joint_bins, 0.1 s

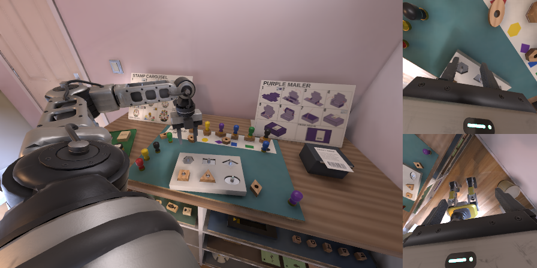R joints 155 39 -109 103 -37 104 -119, 301 -160 394, 0 0 -100, 0 -100 0, 110. L joints 69 92 -68 111 -88 91 -93, 339 441 102, 0 -1 -100, 92 -39 0, 50. Torso joints 409. Base. Head 50 35. Camera 97 67 439, 53 63 -57, 76 -64 0

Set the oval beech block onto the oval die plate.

128 128 128 128 128 128 128 255 134 116 125 102 123 132 128 116 128 128 128 128 128 128
